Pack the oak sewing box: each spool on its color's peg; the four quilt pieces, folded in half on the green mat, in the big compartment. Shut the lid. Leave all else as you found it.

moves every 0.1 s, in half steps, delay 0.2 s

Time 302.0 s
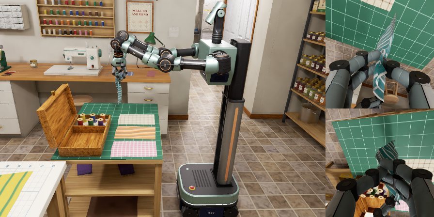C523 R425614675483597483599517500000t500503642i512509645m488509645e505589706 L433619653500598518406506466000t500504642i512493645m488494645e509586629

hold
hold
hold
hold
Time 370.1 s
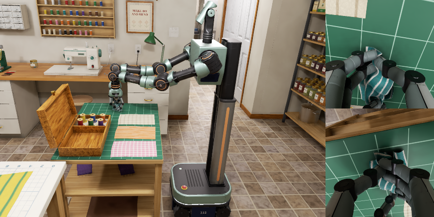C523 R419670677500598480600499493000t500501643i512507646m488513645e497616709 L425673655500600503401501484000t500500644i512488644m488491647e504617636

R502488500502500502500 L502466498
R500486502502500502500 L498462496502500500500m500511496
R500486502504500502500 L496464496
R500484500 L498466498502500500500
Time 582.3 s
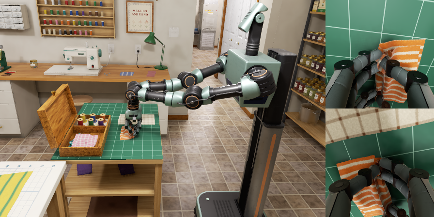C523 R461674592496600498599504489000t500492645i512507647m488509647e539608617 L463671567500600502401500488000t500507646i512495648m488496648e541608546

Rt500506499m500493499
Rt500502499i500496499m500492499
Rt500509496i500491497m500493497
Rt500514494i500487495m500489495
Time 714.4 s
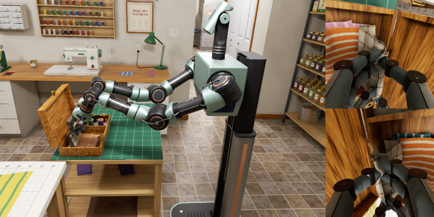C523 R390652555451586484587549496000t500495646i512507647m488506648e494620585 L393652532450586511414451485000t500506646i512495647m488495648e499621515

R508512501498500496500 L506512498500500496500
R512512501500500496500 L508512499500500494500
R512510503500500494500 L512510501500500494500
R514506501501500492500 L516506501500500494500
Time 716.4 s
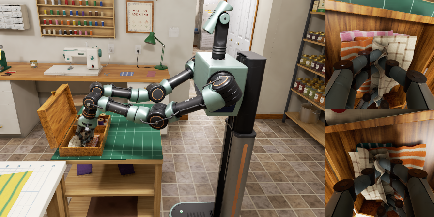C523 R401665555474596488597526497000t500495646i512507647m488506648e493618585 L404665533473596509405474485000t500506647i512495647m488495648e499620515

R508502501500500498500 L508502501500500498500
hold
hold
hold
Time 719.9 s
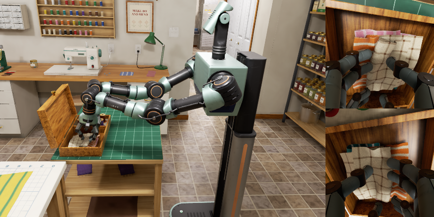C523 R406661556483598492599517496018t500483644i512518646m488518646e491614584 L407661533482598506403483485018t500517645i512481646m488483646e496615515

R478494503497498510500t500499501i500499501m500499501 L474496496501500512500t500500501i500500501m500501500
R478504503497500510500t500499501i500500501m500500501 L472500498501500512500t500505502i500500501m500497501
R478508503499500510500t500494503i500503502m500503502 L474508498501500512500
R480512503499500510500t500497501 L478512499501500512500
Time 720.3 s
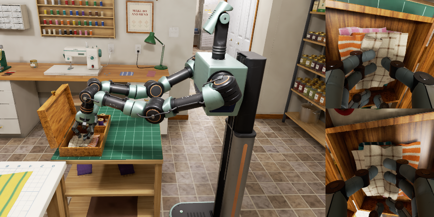C523 R401660556477597490597523497010t500487644i512514646m488514646e490613585 L402660533474596507404476485009t500512644i512484646m488487645e495613515

R484514503499500508500m500501500 L482516499499500512500
R488518501499500508500 L486518499499500510500
R492518499500500506500 L488518499499500508500
R496518498500500506500 L492516497499500508500
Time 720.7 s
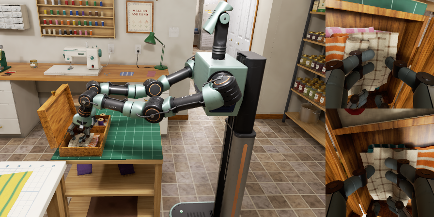C523 R396663556471595490596529497015t500483645i512516647m488516647e489612586 L396663533467594507406468485016t500517645i512484646m488484646e494612514

R498512498 L496512498500500506500
R502508500 L500506498500500504500
R504500502500500502500 L502500498
hold
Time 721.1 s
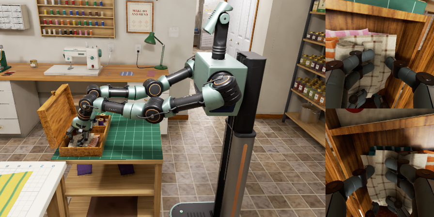C523 R394667556468594490595532497016t500483645i512516647m488516646e489612586 L393667532463593506408464485016t500517645i512484646m488484646e494612513

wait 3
R504496500
L506496500
R504494500
hold
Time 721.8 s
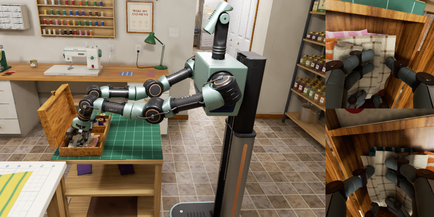C523 R394667556467594490594533497016t500483645i512516647m488516646e490612586 L393667532462592506408463485016t500517645i512484646m488484646e494613513

hold
hold
R504500500
R504502500 L504500500
R504504500 L504504500
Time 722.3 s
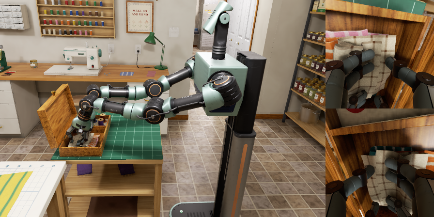C523 R394667556467594490594533496016t500483645i512516647m488516646e489612586 L394667532462592506408463485016t500517645i512484646m488484646e495613514

R504508502 L504508498
R504508502 L502508498
R504506500 L502508500
R504504500
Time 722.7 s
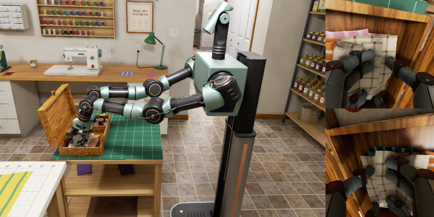C523 R394668556467594490594533497016t500483645i512516647m488516646e489611587 L394668532462592506408463485016t500517645i512484646m488484646e494613513

L506498498
L506494498
hold
R504498500 L504498500
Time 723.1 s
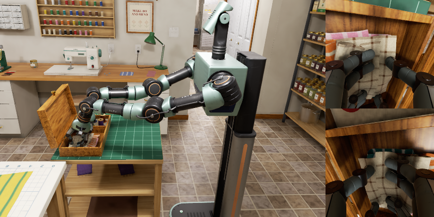C523 R393670556467594490594533496016t500483645i512516647m488516646e489611587 L393670532462592506408463485016t500517645i512485646m488484646e494612513

R504500500
R502498500500500502500 L502498500500500502500
R500498500500500504500 L500498498
R500498500500500504500 L500498498500500504500
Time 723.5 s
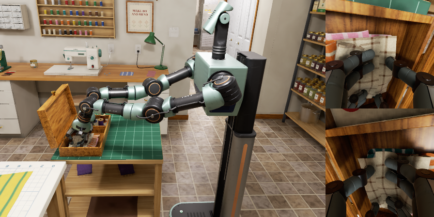C523 R393670556467594490595533497016t500483645i512516647m488516646e489610587 L393670532462592506408463485016t500517645i512485646m488484646e494612513

R498496500500500504500 L498496498500500504500
R498496500500500504500 L498498500500500504500
R498496500500500506500 L498496498500500504500
R498498500500500506500 L500498498500500506500
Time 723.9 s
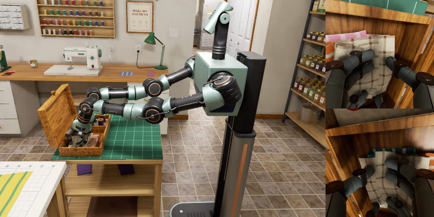C523 R392670555465593490594535496016t500483645i512516647m488516646e489610587 L392670532460592506409461485016t500517645i512485646m488484646e494612513

R498498500500500504500 L500498498
R500498500500500504500 L500498500
R502498500 L500498498500500502500
hold
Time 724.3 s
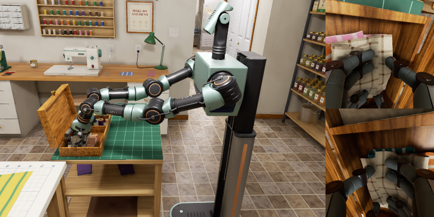C523 R391670555462592489592538496016t500483645i512516647m488516646e489611587 L391670532457590506410459485016t500517645i512484646m488484646e495613513

hold
R504498500 L504496500
hold
hold
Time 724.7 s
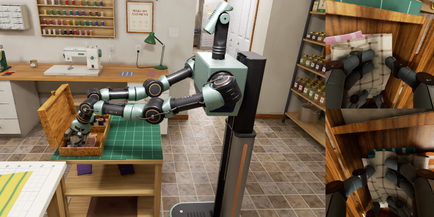C523 R390670555461591489592539496016t500483645i512516647m488516646e489611586 L390670532457590506411458485016t500517645i512484646m488484646e494613513

Ri500500499m500500501
hold
hold
Ri500501500
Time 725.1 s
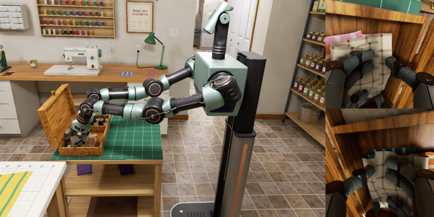C523 R390670555461591489592539496015t500483645i512515646m488516647e489611586 L390670532457590506410458485016t500517645i512484646m488484646e494613513

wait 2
Rm500501500
R504496502
hold
R504496500
R502496500500500502500 L502498498500500502500
R500496500500500504500 L500498498
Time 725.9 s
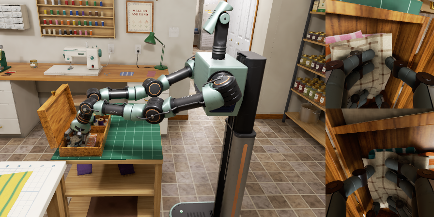C523 R390670555461591489592539496016t500483645i512516646m488516647e489611587 L390670532457590506410458485016t500517645i512484646m488484646e494613513

R500496500500500504500 L500498498500500504500
R500496500500500504500 L500496500
R500496500500500504500 L502496500500500502500
R500498502 L502496500500500502500
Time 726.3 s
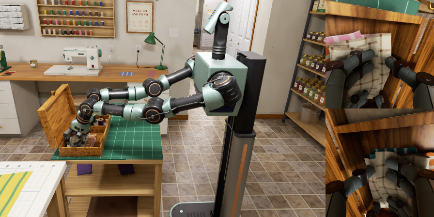C523 R389669555459591489591541496016t500483645i512516646m488516647e489611587 L389670532455589506411456485016t500517645i512484646m488484646e494613513

R502498502500500502500
L502498500500500502500
hold
R504496500
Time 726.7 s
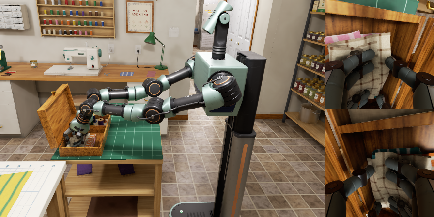C523 R388669555457590489590542496016t500483645i512516646m488516647e489611587 L389670532454589506412455485016t500517645i512484646m488484646e494613513

L506496498
hold
hold
hold
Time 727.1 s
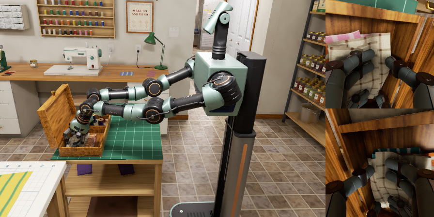C523 R388669555457590489590542496016t500483645i512516646m488516647e489610587 L389670532454589506412455485016t500517645i512484646m488484646e494613513

hold
hold
R508498503
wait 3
R504492500t500495500i500504500m500504499 L504492500t500504500i500495500m500495500
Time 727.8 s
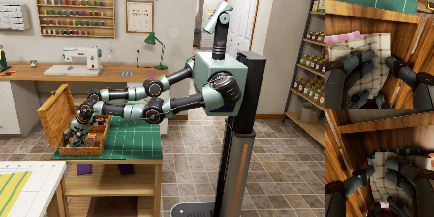C523 R388669555457590489590543496016t500483645i512516646m488516647e489612587 L389670532454588506412455485016t500517645i512484646m488484646e494613513

R504484500t500487500i500513500m500513499 L504484500t500513500i500487500m500487500
R506470502t500484500i500516501m500516500 L506470500t500516500i500483500m500484500
R508460503 L508460499500500498500
R510450505500500498500i500507500 L512448497498500494500t500510500
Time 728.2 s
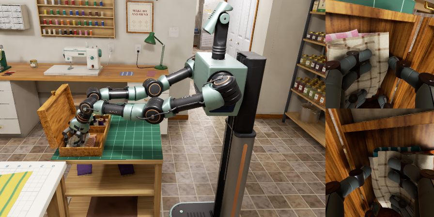C523 R388668555457590489590542496031t500475645i512523646m488523646e489611586 L389668532454588506412455485030t500524645i512477646m488477646e494613513

R512446507502500494500 L518444495499500488500t500505500
R515446509503500492500t500499500 L528446494499498486500t500501500
R519450511502502494500 L535450492499498486500
R521454515502504494500 L539454488499498486500
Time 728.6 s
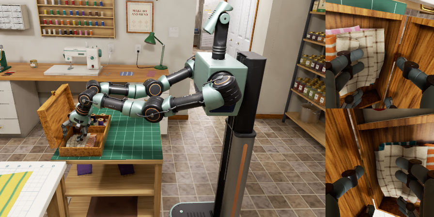C523 R389658556460591490592540497049t500467645i512533647m488532647e489612586 L391658531459591505409460486051t500535645i512467646m488468646e494611514

R521454517502506494500 L541454485499498486500
R519454521502510496500 L541458481497500486500
R517458523504512498500 L542462477497500486500
R516462525504512498500 L540464474497498488500
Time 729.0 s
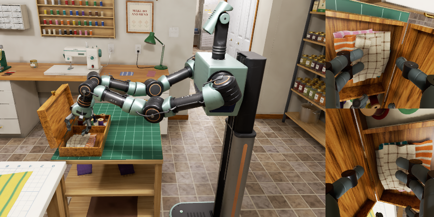C523 R393648559463593492593536494049t500466645i512533646m488532647e490611586 L399648528468595504406469484050t500534645i512467646m488467646e494612514

R516462527504512496500 L538466472497498488500
R514462529504512496500 L538468470497498488500
R512460529504512498500 L538468468497498488500
R512466527504512498500 L536474470497498488500
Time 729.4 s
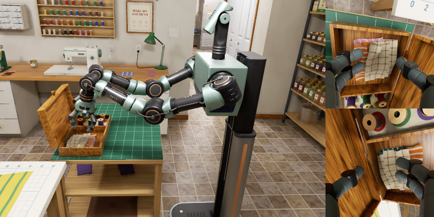C523 R396640565465593498593535487049t500466645i512533646m488532647e490612586 L407641523477597501404478484050t500534645i512467646m488467646e495613513

R510472525504510498500 L532478474497500490500
R507480518502508498500 L523482481498500494500
R505486510 L515490489498500496500
L508494495
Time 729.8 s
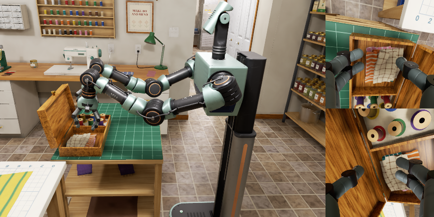C523 R398634570466594503592534480049t500466645i512533646m488532647e489611586 L414636517484599499403484484050t500534645i512467646m488467646e494614511

R504496502
hold
hold
L502498502
hold
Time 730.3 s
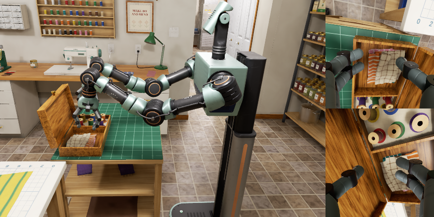C523 R398633571466594504592534479049t500466645i512533646m488532647e489610587 L415635516486599499402486484050t500534645i512467646m488467646e494614510

R502498498
R500500498
hold
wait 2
R504494504500502502500
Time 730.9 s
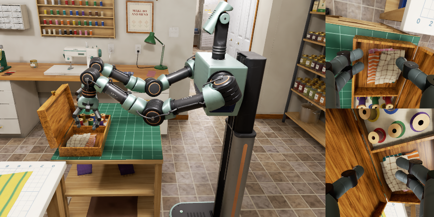C523 R398633571466594504592534479049t500466645i512533646m488532647e488610587 L415635516486599499402486484050t500534645i512467646m488467646e494614510

R502490506498506502500
R499486512492510503500
R499480516488512507500
R497478522485516509500
R496474524485518509500
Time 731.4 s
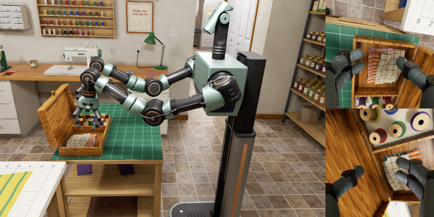C523 R397632572465594503590535475049t500466645i512533646m488532647e488610588 L415635516486599499402486484050t500534645i512467646m488467646e494614510

R496472524483520509500
R497474522483520509500
R497474522483520509500
R494472524483520509500
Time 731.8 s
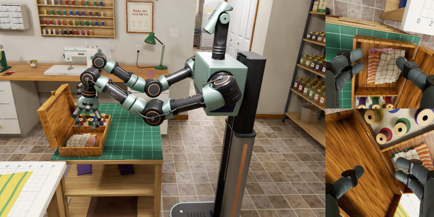C523 R396627577459591497584537459049t500466645i512533646m488532647e488613591 L415635516486599499402486484050t500534645i512467646m488467646e494614510

R494472524483518509500
R497474522483518509500
R496474524483520509500
R497472522483520509500
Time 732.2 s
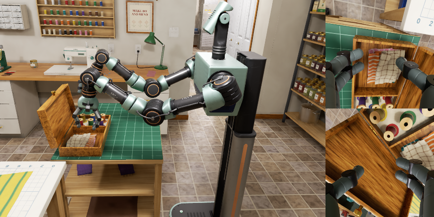C523 R394621581452587493574536444049t500466645i512533646m488532647e488614595 L415635516486599499402486484050t500534645i512467646m488467646e494614510

R495472522483520509500
R495474522483520509500
R493474522483520509500
R491474521483520511500
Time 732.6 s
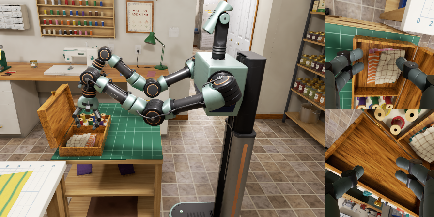C523 R392616586445583490563532429049t500466645i512533646m488532647e487616599 L415635516486599499402486484050t500534645i512467646m488467646e494614510

R487474519483520511500
R487476517483518509500
R485474517483520509500
R483476517483520509500
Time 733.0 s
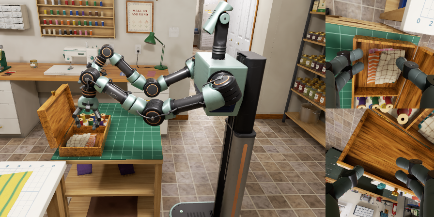C523 R390611590438578488549527417049t500466645i512533646m488532647e487616603 L415635516486599499402486484050t500534645i512467646m488467646e494614510

R481476517483520511500
R483476517485520511500
R483476517485520509500
R483478515483518509500
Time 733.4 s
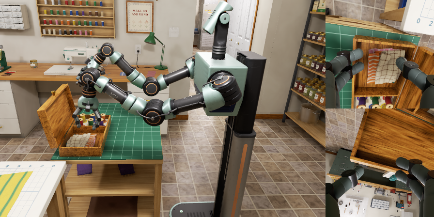C523 R385606594431572488535519408049t500466645i512533646m488532647e486615606 L415635516486599499402486484050t500534645i512467646m488467646e494614510

R483478515483518509500
R483478515483520509500
R483478515485518509500
R487480513487514509500
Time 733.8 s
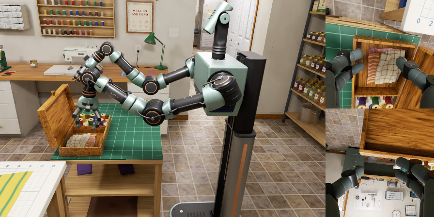C523 R381601598425566490521509403049t500466645i512533646m488532647e486614607 L415635516486599499402486484050t500534645i512467646m488467646e494614510

R491486509492510505500
R498492504496506504500
R500494500498504502500
hold
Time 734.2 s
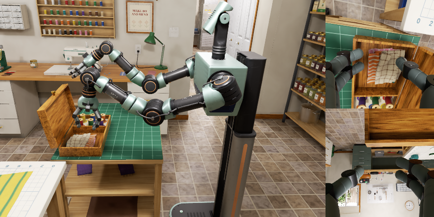C523 R377598601421561493510501400049t500466645i512533646m488532647e485613609 L415635516486599499402486484050t500534645i512467646m488467646e494614510

hold
hold
B500504500
B500515500
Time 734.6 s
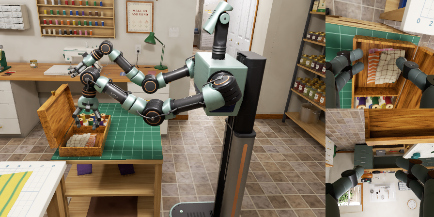C523 R377597601420560494508500400049t500466645i512533646m488532647e485613608 L415635516486599499402486484050t500534645i512467646m488467646e494614510

B500530500
B500544500
B499554500
B499559500
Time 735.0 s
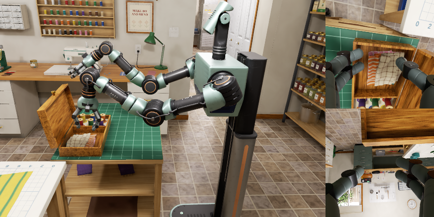C523 R377598597420560493508499400049t500466645i512533646m488532647e485613602 L415635512486599498402486484050t500534645i512467646m488467646e495614505

B500558500
B500551500
B500540500
B500524500
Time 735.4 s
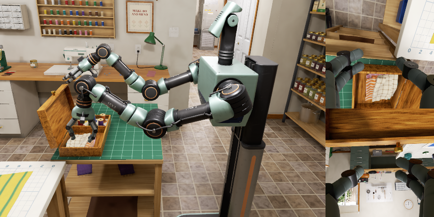C523 R379597570420560494508500400049t500466645i512533646m488532647e487613579 L417635486486599499402486484050t500534645i512467646m488467646e496614481

B500510500
hold
hold
hold
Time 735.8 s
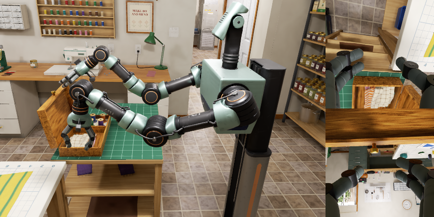C523 R380597558420560494508500400049t500466645i512533646m488532647e488613567 L418636473486599499402486484050t500534645i512467646m488467646e497614469

hold
hold
hold
hold
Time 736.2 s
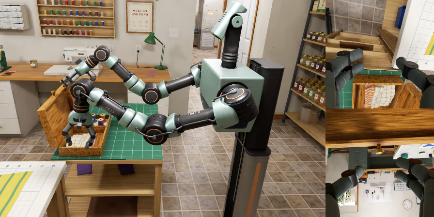C523 R380597561420560494508500400049t500466645i512533646m488532647e488613568 L418635476486599499402486484050t500534645i512467646m488467646e497614470

hold
R500500502
R498502500
R492508499
